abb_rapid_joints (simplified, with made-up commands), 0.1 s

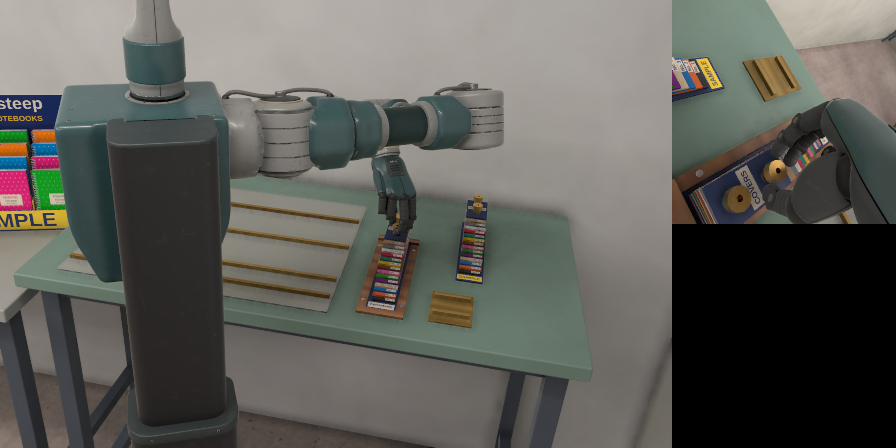R joints 80 80 -98 95 -87 108 9, 334 -465 85, 1 1 -100, -100 -9 -1, 25, tips 15 27 124, 23 67 125, 6 66 125, -10 40 66, -22 39 60. Torso joints 743. Base. Camera -854 7 768, 84 -24 -48, -25 -97 4
MoveAbsJ [79.6,80.4,-97.9,94.5,-86.9,108.0,9.4], v10, fine, tool0;
g_MoveTo 24.9;
Set_thumb [15.0,26.9,124.1];
Set_index [23.5,67.3,125.1];
Set_middle [6.2,66.3,124.8];
Set_ring [-10.0,40.1,66.0];
Set_little [-21.5,39.3,59.7];
Set_torso [743.3];
Set_base [0.0,0.0,0.0];

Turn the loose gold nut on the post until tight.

MoveAbsJ [78.9,81.8,-98.1,104.2,-101.2,108.4,-7.7], v400, fine, tool0;
g_MoveTo 25.2;
Set_thumb [14.6,26.6,124.2];
Set_index [23.4,67.2,125.1];
Set_middle [6.1,66.3,124.8];
Set_ring [-10.1,40.4,66.1];
Set_little [-21.4,39.0,59.6];
Set_base [0.1,-0.1,0.0];
